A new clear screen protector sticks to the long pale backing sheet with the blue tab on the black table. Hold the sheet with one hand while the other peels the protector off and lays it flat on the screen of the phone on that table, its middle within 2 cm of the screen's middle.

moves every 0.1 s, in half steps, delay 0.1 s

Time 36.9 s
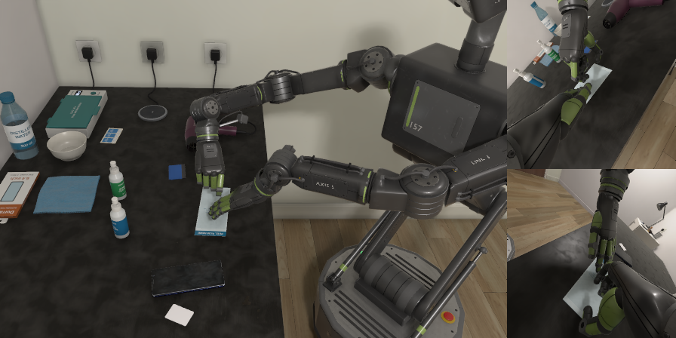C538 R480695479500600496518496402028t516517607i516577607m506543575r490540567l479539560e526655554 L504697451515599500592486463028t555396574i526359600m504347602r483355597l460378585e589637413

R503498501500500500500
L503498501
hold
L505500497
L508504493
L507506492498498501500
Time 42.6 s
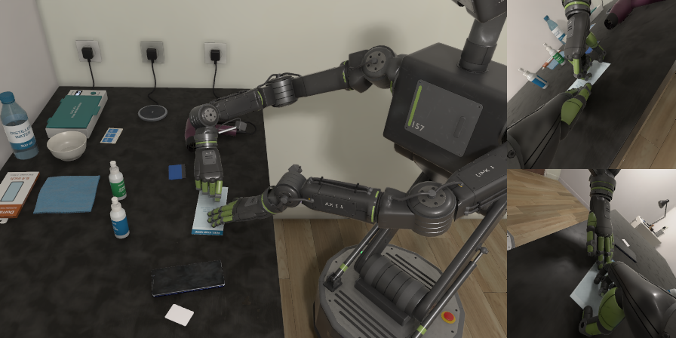C538 R478702480500600497518497402028t516517606i516577607m506543575r490540567l479539560e527657552 L503706450500600505593502464030t555396574i527357598m504344599r482355598l460378585e593646408

R497504499 Lm500529524r501511510
R497506499t500499500 Li500499498m500530525
R496506497 Li500497497
R497508495 Li500501502m500531525
R498508492 Li500500502
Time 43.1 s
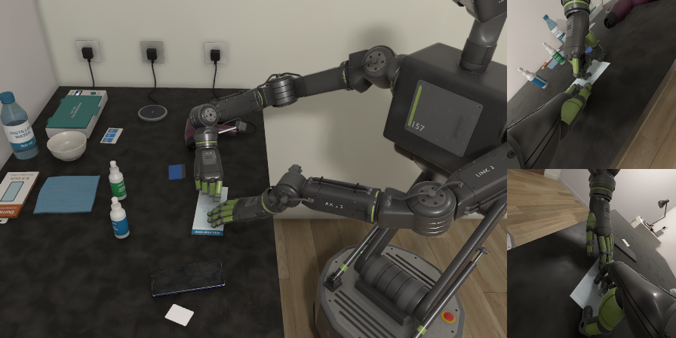C538 R478702480500600497517497402028t516517606i516577607m506543575r490540567l479539560e527657552 L503706450500600504593501464031t555396574i527356595m504344598r482355597l460378585e593646409

R499506489
R498506488 Li500499500
R498506488499498498500 Li500501501m501531525r502511511
R497506490493498499500t499500500 Li500501501
R498504492486500499500t498501500
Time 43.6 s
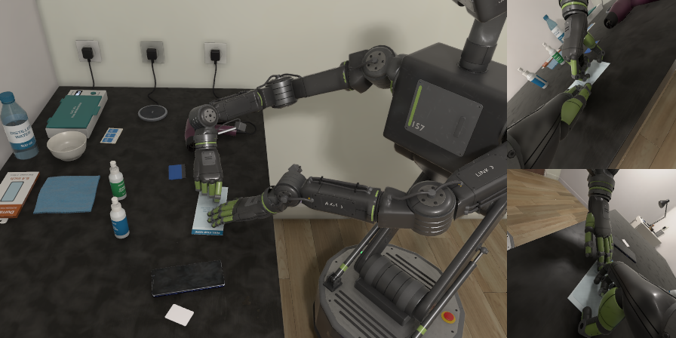C538 R478702479500600495518495402030t517515607i516577607m506543575r490540567l479539560e526658551 L503706450500600504593501464031t555396574i527356596m504344598r482355597l460378585e593646409

R499504494481500499500 Li500501501
R500504496479500500500t497503499 Li500501502m502531525
R500504496479500500500
R499504494481498499500 Lr503511511
R499504494481498499500t497503499 Li500500501
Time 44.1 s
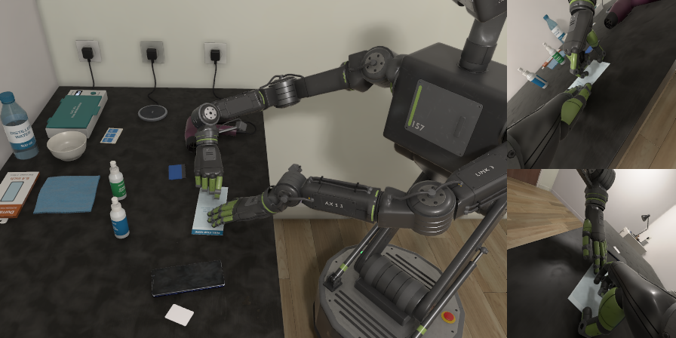C538 R478700479500598479518479404030t517515607i516577607m506543575r490540567l479539560e530660555 L503706450500600504593501464031t555396574i527356597m504344599r482355597l460378585e593646409

R499506494479500500500t497504499 Li500501501
R498506492 Li500503503
R497508490495498498500 Li500501500r503511511
Li500500499m502530525
hold
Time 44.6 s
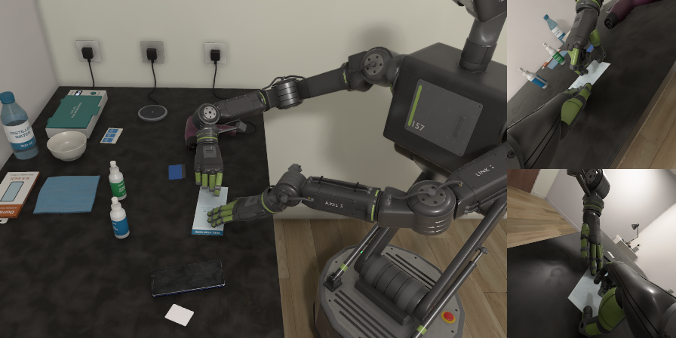C538 R478700479500595470518471406028t516517607i516577607m506543575r490540567l479539560e531661556 L503706450500600504593501464030t555396574i527357598m504344599r482355598l460378585e593646409

Li500500498
R499500489 Li500500498m502531525
R498492488499502498500 Li500500498
R496486484500504500500 Li500500498r503511511
R495484482502504499500 Li500500497m502531525
R495488478503506498500
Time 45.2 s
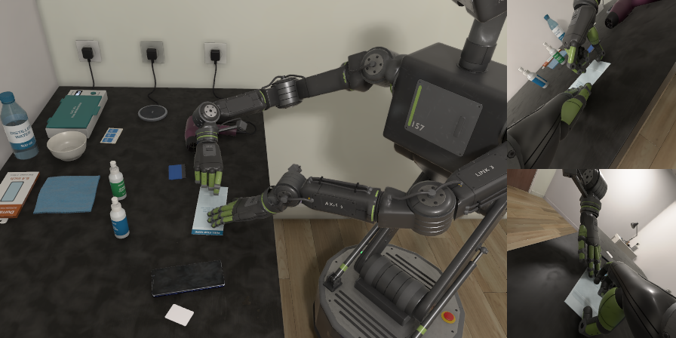C538 R478697478499596471515472405028t516518606i516577607m506543575r490540567l479539560e531660556 L503706450500600504593501464031t555396574i527356597m505344599r483355598l460378585e593646408

R494494481505510497500 Li499501499
R493500483508512498500
R493502488510514497500t501498500 L520548491i500501502r502511511
R494510490511516496500 Li500501503m499531525r501511511
R492516493512518498500t502498500 Li500500501r500511511
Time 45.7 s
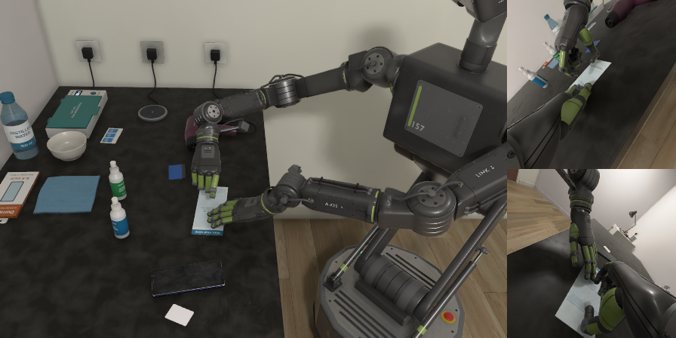C538 R477697474499598479503479402027t515518606i516577607m506543575r490540567l479539560e529659555 L503706450500600504593502464031t555396574i527357597m507344599r485355597l460378585e593646408

R492520498514520497500 Li500501501r499511511
R491518500514522497500t501499500 Li499500500m498531525
R494514501510514497500 Lm497531525r498511510
L522548495
Li500501501
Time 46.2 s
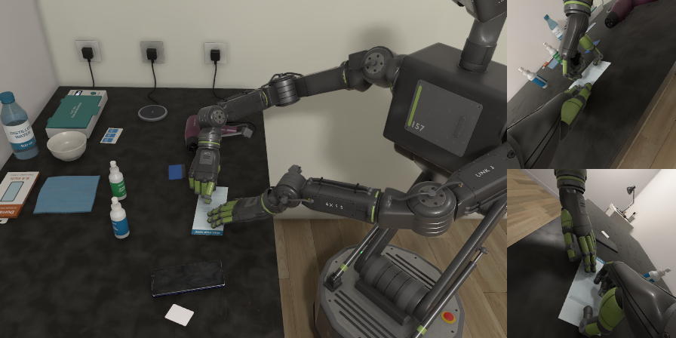C538 R476700475499599488489488401028t516517607i516577607m506543575r490540567l479539560e529658556 L503706450500600504593502464031t555396574i526357596m505344599r483355597l460378585e593646408

R498502497500500500500 Lm498531525
Rt500504500i500495500 Li501501501r499511511
R497502499503502501500t500505500 Li501501502
R498502501504502500500i501495500 L521548493
R499502503t501503500i501495500 Li502500501m498531525
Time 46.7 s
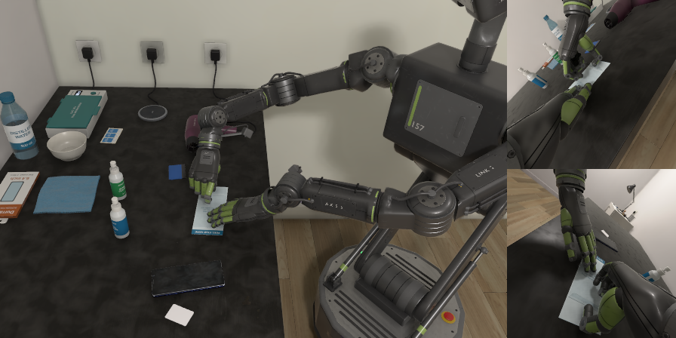C538 R476700476498599490488489401022t516521607i517572607m506543575r490540567l479539560e529658556 L503706450500600504593502464031t555396574i526357597m505344599r482355597l460378585e593646408

R498502501i501495500
R497504502i500495500 Li502501501
R497504504t500503500i500495501 Li501503504
R497502504t500504500i500495500 Li501503503
R497502504t500504500i500495500 Li501502502
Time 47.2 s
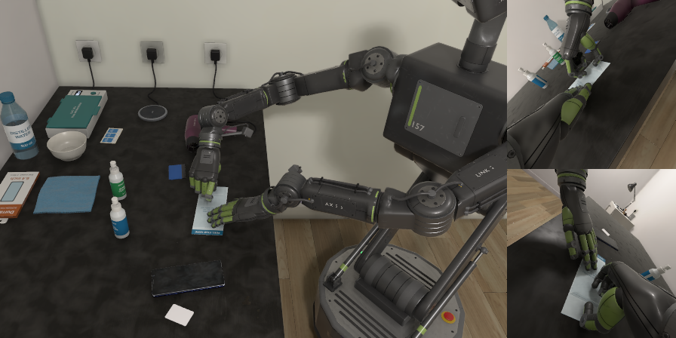C538 R476701477498599490488490401014t517525607i517564608m506543575r490540567l479539560e529658557 L503706450500600504593502464031t555396574i527357597m505344599r482355597l460378585e593646408

Rt501504500i501495500
R498504501t501504500i501495500 Li501500500
R499504503t500504500i500495500
R497502504t500504500i501495500
R497502502t500504500i501495500 Li501500500
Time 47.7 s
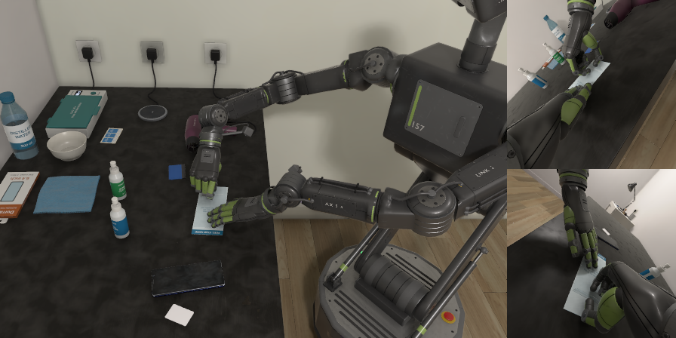C538 R476701479498599490488490401004t518531607i518557608m506543575r490540567l479539560e530657558 L503706450500600504593502464031t555396574i527356596m504344599r482355597l460378585e593646408

R497502502t500504499i501494499
R497502504t500504499 Li501501501
Rt500504500
R497504499t500503500 Li501500500
Rt500504500i500499500 Li501501500
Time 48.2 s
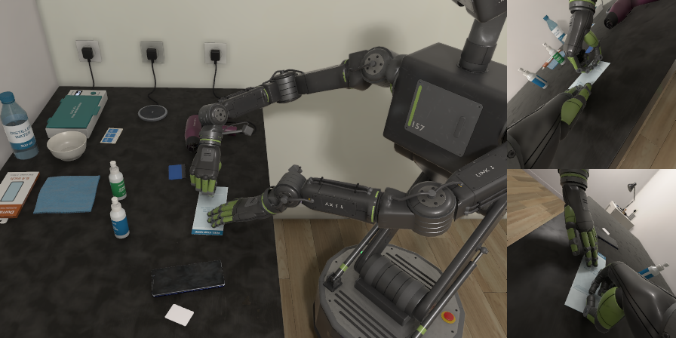C538 R476701480498599490488490401000t518537607i519552607m506543575r490540567l479539560e530657559 L503706450500600504593502464031t555396574i527356596m504344599r482355597l460378585e593646408

Rt500504500
Rt500503498i500498498m500500499r500500499 Li500501501
Rt501508495i501493495m500500497r500500497l500500498
R498504497t502513491i503488492 Lr501511511
Rt502515490i503487491m500500497r500500497l501500497 Li499501501
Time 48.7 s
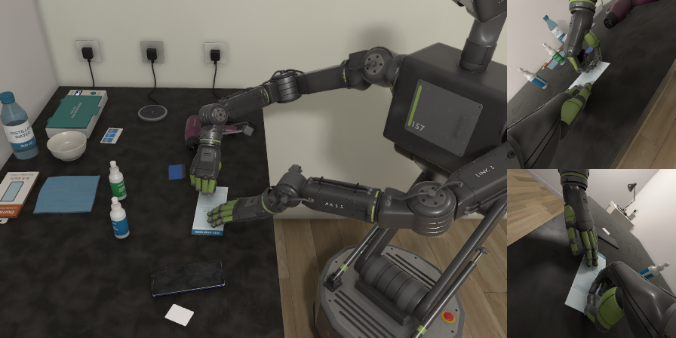C538 R476701480498599490488490401000t518539606i519550607m506544572r491540564l479539558e530657559 L503706450500600504593502464031t555396574i528356596m504344599r482355597l460378585e593646408

Rt502515491i503486491m500500497r500500497
Rm500500497r500500497l501501498
R498494501m500500497r500500497l500500498 Li499501502
R498486501i503486490m500500497r500500497l500500498
R497476495m500500497l500500498 Li498501502
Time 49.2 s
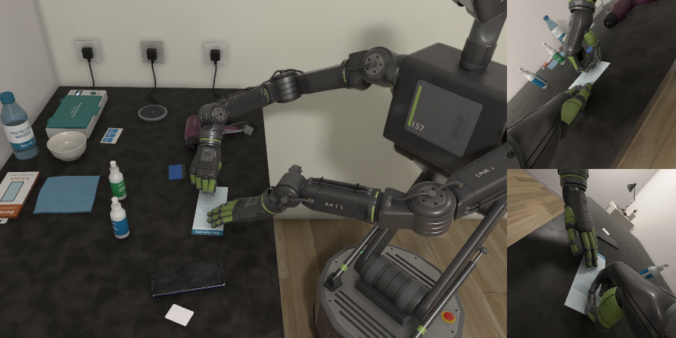C538 R476700480498599490488490401000t517540606i519551608m506544567r491540560l479540555e530656559 L503706450500600504593502464031t555396574i528356597m505344598r483355597l460378585e593646408

R497470486i503485489m500500497r499501498l500501498 Li498501501
R496470477497500499500 Li498500500
R495474471493500499500m500501498r500501498l500501498 Li498501500
R495478466487500501500
R496480463485500502500 Li499502501
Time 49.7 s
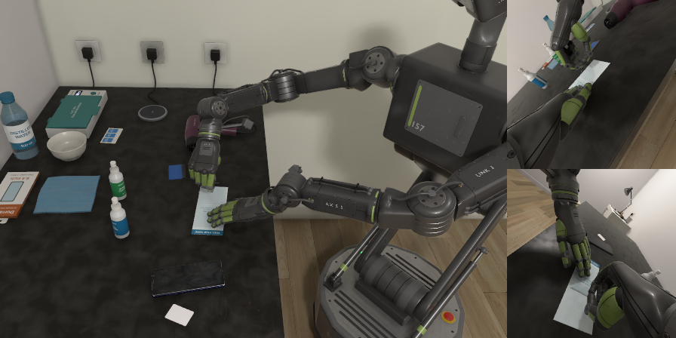C538 R476692474498599484488484402000t517539606i520550608m506545564r490541557l478541552e529656557 L503706450500600504593502463031t555396574i526356596m504344599r482355597l460378585e593646408

R495462471488500502500m500500499r499502499l500501499 Li499502502
R496440477491500500500 Li500501501
R497446486t503518488i504485487 Li500500501
Rt503523484i503486488r500501500
R498478501t504525482i503487489 L529544502i498502503m494531526r497512511
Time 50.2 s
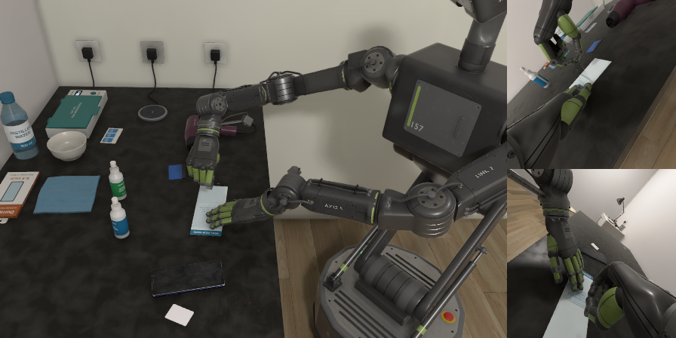C538 R475686469499598479488479403000t516535611i520547606m506545563r490542556l478542551e528656555 L502707449499600504593503464032t555396574i527356596m508343598r485354597l460378585e593646408

R498490505 L527542503r496512511
R496492505 Lm494531526
Lr499512512
Li502502502m499531525r501512512
L522546490i503502502
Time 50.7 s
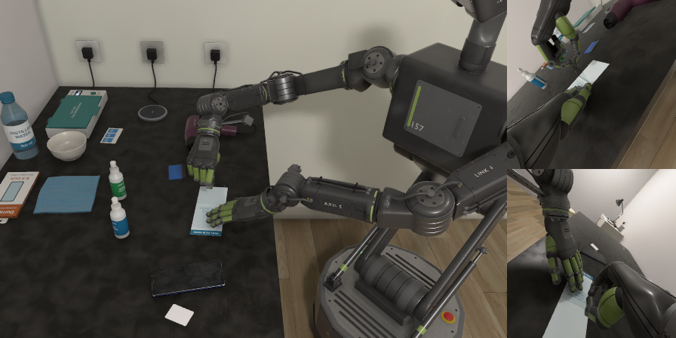C538 R476687469498597478488478403000t516537611i520547607m506545563r490543556l478542551e528657556 L503706450501600504593501463031t555396574i524356597m501344598r479355597l460378585e593646409

R497490502 Lm501531526r503512512
R496474497501500502500 Li504502502m502531525r504512512
R494456494
R494454494 Lm501531525r504512512
R498466497 Lm499531525r502513512
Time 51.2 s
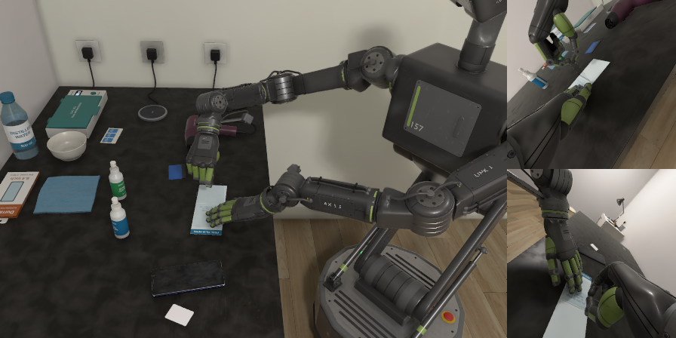C538 R475684469498598479488479403000t516537612i520545605m506545563r490543556l478542551e527656555 L502706449499600504593502464032t555396574i529356595m507343597r484355597l460378585e593646408

R499492503t505525481i503489491 L528546496i499503504m497530525
R498512505t504520484i500499502 Li498503504r499513512
R498512505t501503495i497514510m500500502r500500501l501499501 Lm497530525
Rm500499506r500498505l501498504 Li499503503r501513512
Rm500499508r500498506l501498506 L523546492m500529525
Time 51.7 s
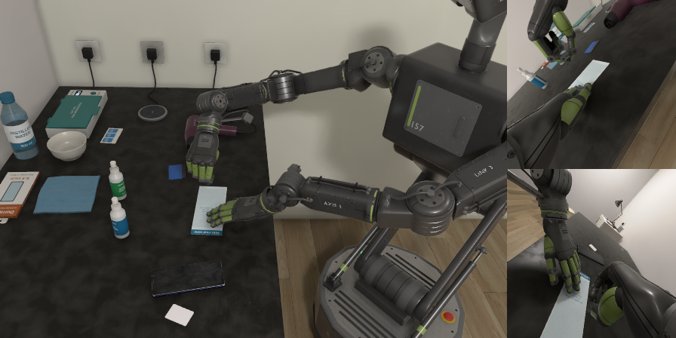C538 R475685470497597477488477403000t513542609i522540598m506544565r490542558l479541552e528656556 L503706450501600504593501464031t555396574i527357597m503344598r481355597l460378585e592646409

Rm500499507r500498506l500499505 L522548490
Rm500500505r500499504l500499504 Lr503513512
R499504498m500500503r500500503 Li501502503m501530525
Rr500500502 Lm501531525
Rm500500501l500500501 Lm502531525r504513513
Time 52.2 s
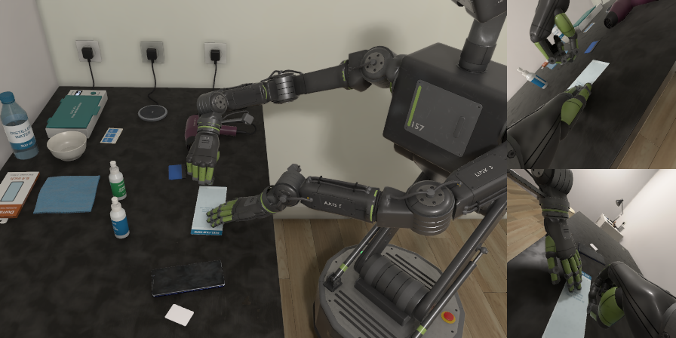C538 R475686470497597478488478403000t513541609i522541598m506543573r490540565l478539559e528656556 L503706450500600504593501464031t555396574i526357597m503344598r481355597l460378585e592646409

R498502497r500500501 Lm502531525
R495504496 Li501503503
Rm500500501 Lm502530525
Lr504513512
Li501502501
hold
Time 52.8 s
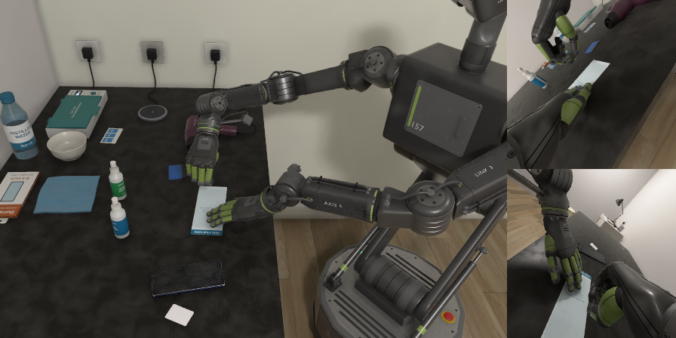C538 R475686470497598478488478403000t513541609i522541598m506543574r490540566l478539559e528656555 L503706450500600504593501464031t555396574i527357597m504344599r482355598l460378585e592646409

hold
Li500503503r504513512
Lm502531525
hold
Li499502503
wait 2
Li499501502
Lr504512512
hold
Li499500501
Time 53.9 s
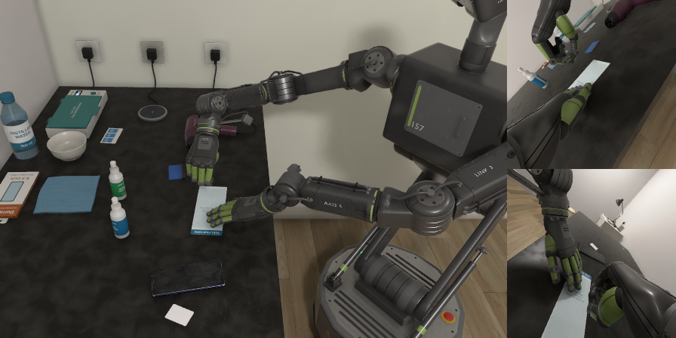C538 R475686470497598478488478403000t513541609i522541598m506543574r490540566l478539559e528656555 L503706450500600504593501464031t555396574i527357597m504344598r482355597l460378585e592646409

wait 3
Li499502502
Li499501500
Li499501501r504513512
Li500500499
Lm502530525
Li500500499
Li499500498
Li499500498m502531525
Li500499497
Li500498496
Li500498495r504512512
Li500497494
Li500496493
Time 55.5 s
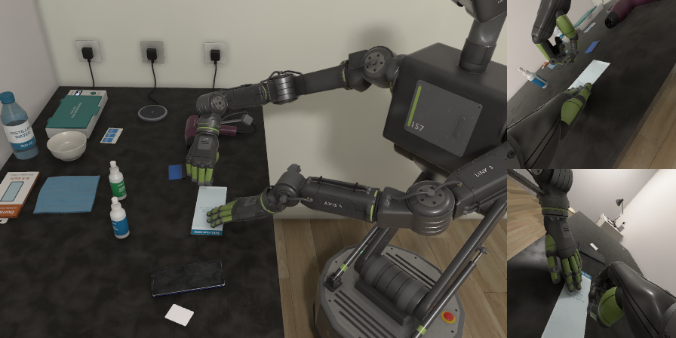C538 R475686470497598478488478403000t513541609i522541598m506543574r490540566l478539559e528656555 L503706450500600504593501464032t555396574i527356595m505344598r483355597l460378585e592646409

Li500500501
Lr504512512
Li500503505
Li500502503r503512511
hold
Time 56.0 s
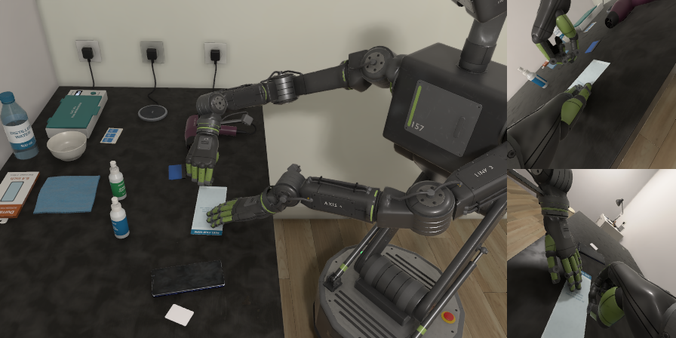C538 R475686470497598478488478403000t513541609i522541598m506543574r490540566l478539559e528656555 L503706450500600504593501464032t555396574i527355595m505344598r483355597l460378585e592646409

hold
Li500500499m501531525r503512512
hold
R497500499t504501497i498510507 Li500501501
R499494503500498500500t502494499i497515509 Lr503513512
R498494505503496501500t502483499i495530511
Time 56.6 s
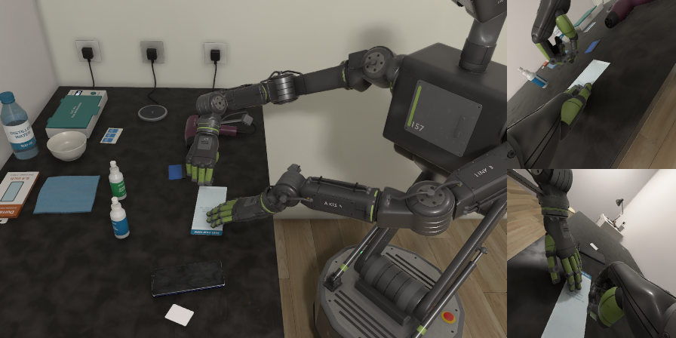C538 R475686470497598478489478403000t514540609i522542598m506543574r490540566l478539559e528656556 L503706450500600504593501464031t555396574i527356596m504344598r482355597l460378585e592646409

R499502507504492500500t501480498i495530508
R502512508506490499500t499484498i497518501
R502516508507488501500t500491499i499509499
R502518508509486500500t500496499 Li500501501
R502520508509486500500
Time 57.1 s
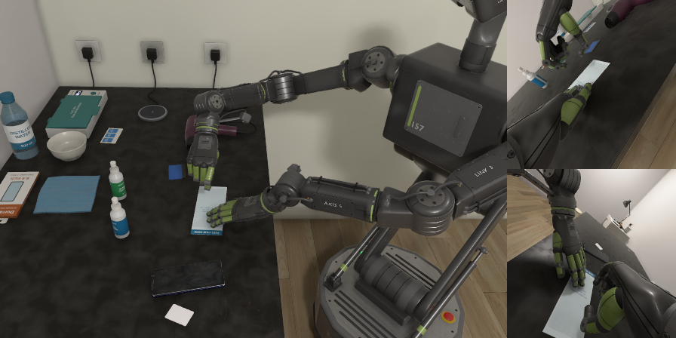C538 R475688473498598483497483402026t515518607i516575608m506543574r490540566l478539559e527656554 L503706450500600504593501464031t555396574i527356596m504344598r482355597l460378585e592646409

R503520510509486500500t501499499
R503520510509486500500
R502520508507488501500
R502520508507488501500 Li500501502
R501518511509488500500
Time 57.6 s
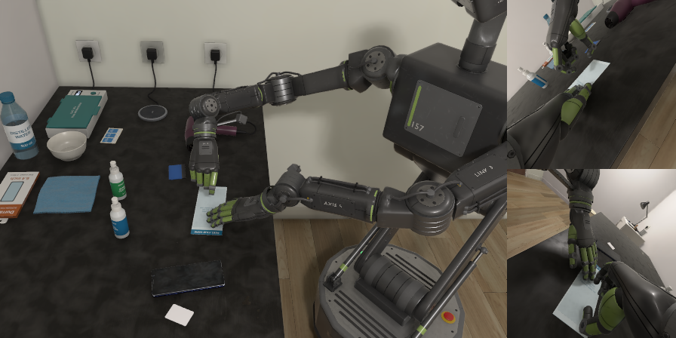C538 R477693476500599490510490401028t516517607i516577608m506543574r490540566l478539559e526656552 L503706450500600504593501464031t555396574i527356596m504344598r482355597l460378585e592646409

R502516508509488500500
R500514504507490501500 Li500501500r503513513
R501510502504494500500 Li500501501
R501506502503496501500 Li501500500
R498504501 Li500501502
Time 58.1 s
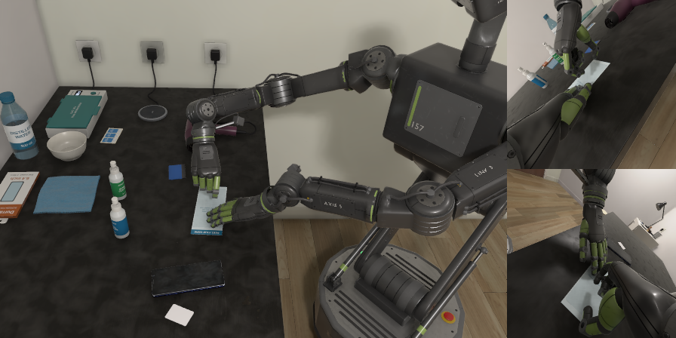C538 R477697478501600496519496402028t516517607i516577608m506543574r490540566l478539559e525656550 L503706450500600504593501464031t555396574i527356596m504344598r482355597l460378585e592646409

Li500501501r503513512
Li500502502
R499500498 Li500505505
Li500501500r503513512
R499504503 Li500500499
R501508506 Li500500498
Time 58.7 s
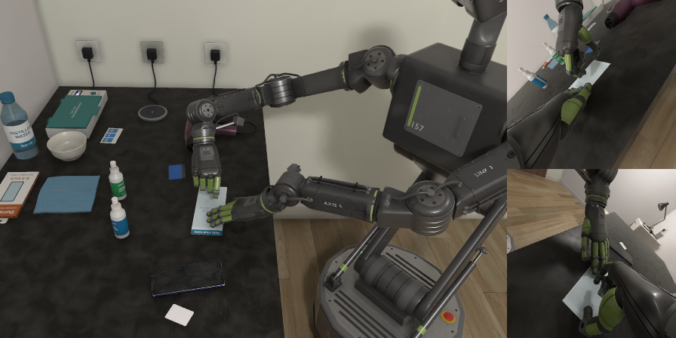C538 R477697479500600496519496402028t516517607i516577608m506543574r490540566l478539559e525656551 L502706450500600504593501464030t555396574i527358599m504345599r482356598l460378585e592646409

R499510507 Li500500498
R499508507501500497500 Li500500498
R500508504 Li500500498m501530524r503512511
R500508504 Li500500497
R500510500 Li500499496
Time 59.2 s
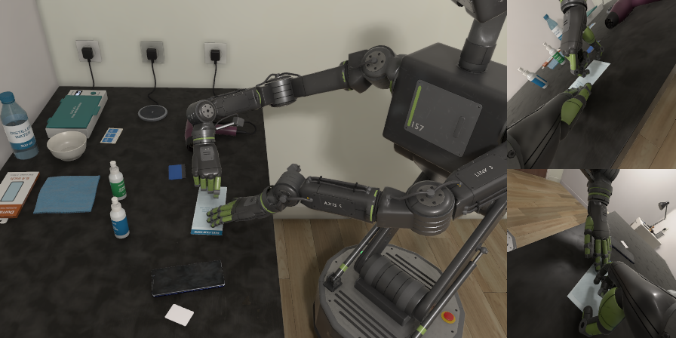C538 R478700481501600497519496402028t516517607i516577608m506543574r490540566l478539559e526657552 L503706450500600504593501464031t555396574i527357598m504344599r482356598l460378585e592646409

R498510497 Li500500498m501529524
R499510494 Li500500499
R499508494e498496501 Li500501503
R499510494 Li500502503m502529525
R497510495 Li500501502
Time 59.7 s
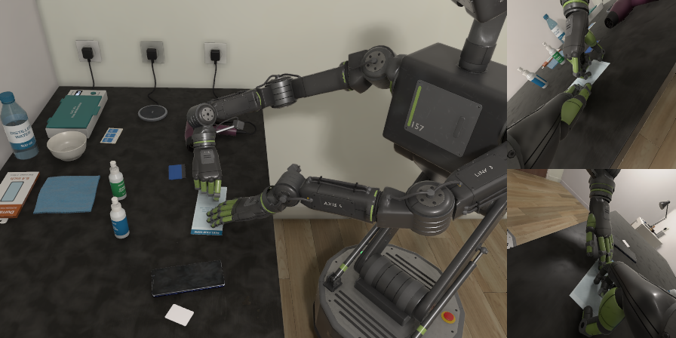C538 R478702480501600497519496402028t516517607i516577608m506543574r490540566l478539559e526657551 L503706450500600504593501464031t555396574i527357596m504344598r482355597l460378585e592646409

R499500498
R500500500 Lm502530525
Lm502531526r504513513
Li500501502
hold
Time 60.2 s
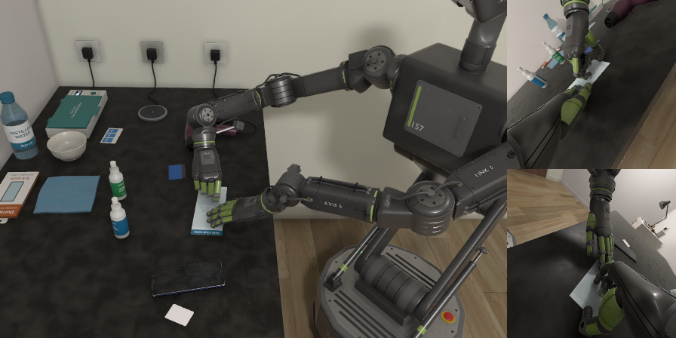C538 R478702480501600497519496402028t516517607i516577608m506543574r490540566l478539559e526657551 L503706450501600504593501464031t555396574i527356596m504343598r482355597l460378585e592646409

hold
Lm501532526
R499504498 Li500501501r503514513
R499506498
R498506497 Lr503514513
R499508494
R500508491
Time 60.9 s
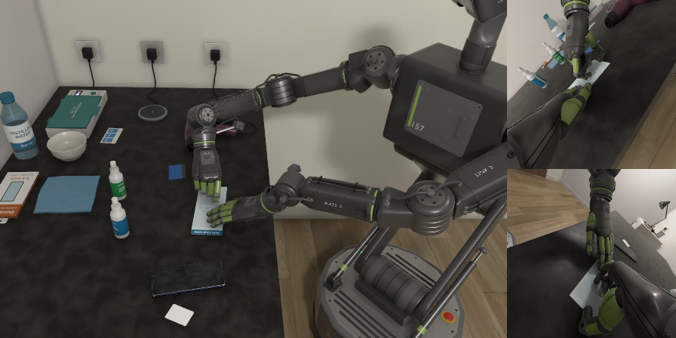C538 R477702480501600496519496402028t516517606i516577608m506543574r490540566l478539559e526657551 L503706450501600504593501464031t555396574i527356597m504344598r482355597l460378585e592646409

R499506489 Lr503514513
R498506488
R499504487497500499500t499500500 Li500501501m502531525
R500504491491500500500
R501504493484500500500
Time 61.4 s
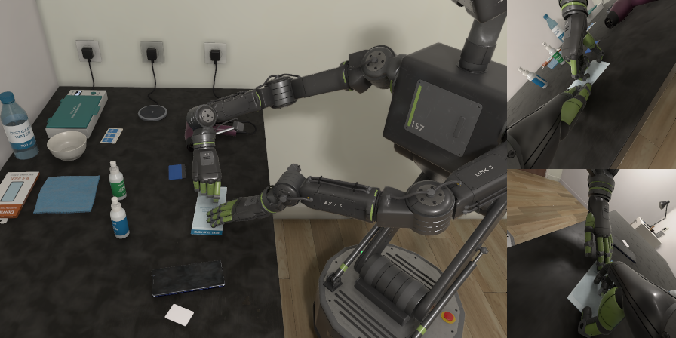C538 R477702479501600494519494402030t517515607i516577608m506543574r490540566l478539559e526657551 L503706450501600504593501464031t555396574i527357597m504344598r482355597l460378585e592646409

R500502496481500499500
R500502496481498499500
R498504497481500499500t499502499 Lr504514513
R498504497479500500500t498503499
R500504496479500500500
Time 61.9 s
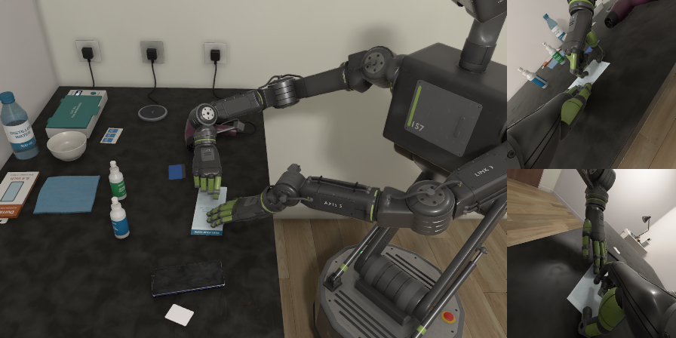C538 R477700479500597477519478404029t517516607i516577608m506543574r490540566l478539559e529660554 L503706450501600504593501464031t555396574i527357597m504344598r482355597l460378585e592646409

R500506496481500499500
R499506494
hold
hold
R499500489
R498492488499500498500
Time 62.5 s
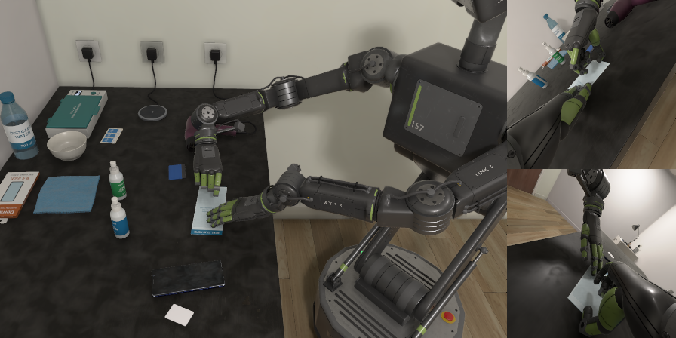C538 R477700479500595470519471406028t516517607i516577608m506543574r490540566l478539559e531661556 L503706450501600504593501464031t555396574i527357597m504344598r482355597l460378585e592646409

R496486484501504497500
R495484482502506499500
R495486478503508498500
R495492478505510497500
R494500481508512498500t498501500
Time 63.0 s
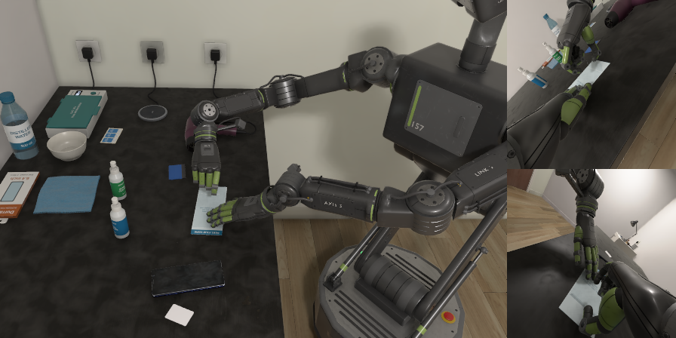C538 R477696475500596473512474404026t515518606i516577608m506543574r490540566l478539559e529659555 L503706450501600504593501464031t555396574i527357597m505344598r483355597l460378585e592646409

R492504486510514497500t500499500
R492508490511516496500 L524548489
R495516496512518498500
R493518499514520497500t501499500
R494518501514520497500
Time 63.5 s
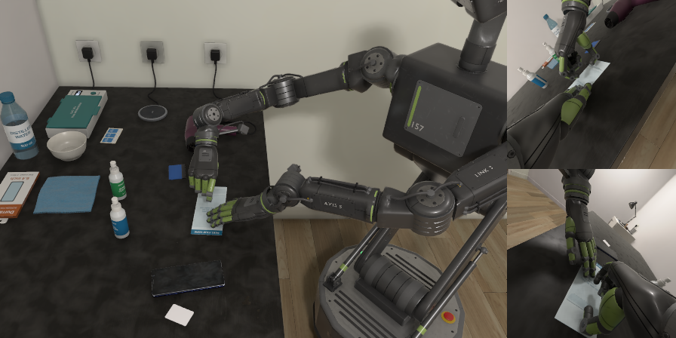C538 R475699474499599484496484401027t516518606i516577608m506543574r490540566l478539559e528658555 L503706450500600504593501464031t555396574i527357597m505344598r483355597l460378585e593646409

R494510501509514500500 L523548492
Lr503514514
hold
hold
R500500500502500499500t501505500i501495500 Lr503512512
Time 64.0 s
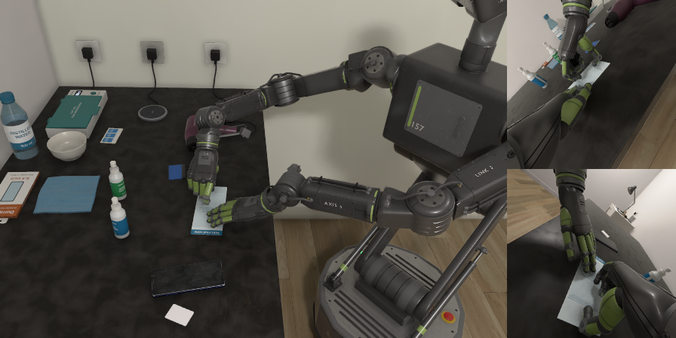C538 R475700475499599488490488401028t516517606i516577608m506543574r490540566l478539559e528658555 L503706450500600504593501464031t555396574i527357597m504344598r482355598l460378585e593646409

R499502503503500498500
R499502503i500495500
R499502503t500502500i500495500
R499502503i500495500 Lr503513512
R497500504i501495500
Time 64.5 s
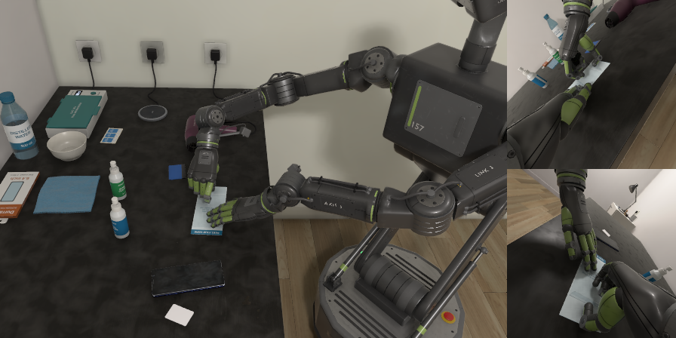C538 R475701476499599490490490401018t517523606i517568608m506543574r490540566l478539559e529658556 L503706450500600504593501464031t555396574i527357597m505344598r482355597l460378585e593646409

R498500505t500496500i501495500
R498502505i501495500 Lr503514513
R499502503i500495500
R499502503i500495500
R500502504i500495500
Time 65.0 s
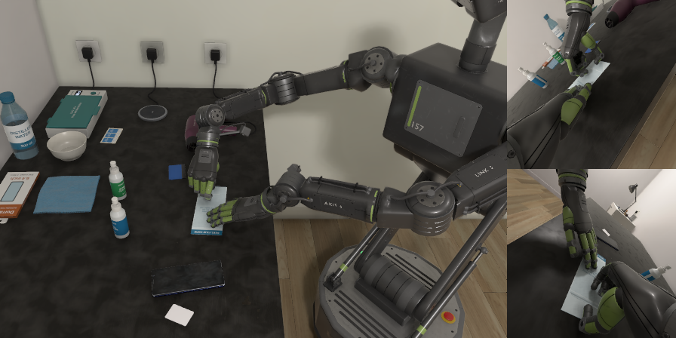C538 R475701478499599490490490401018t517519606i518561608m506543574r490540566l478539559e529657557 L503706450500600504593501464031t555396574i527357597m504344598r482355597l460378585e593646409

R498502505i501495500
R497502504i501495500
R499502503i501495500 Li499501502
R500502504i500495500
Rt500503500i500498499 Li499501501
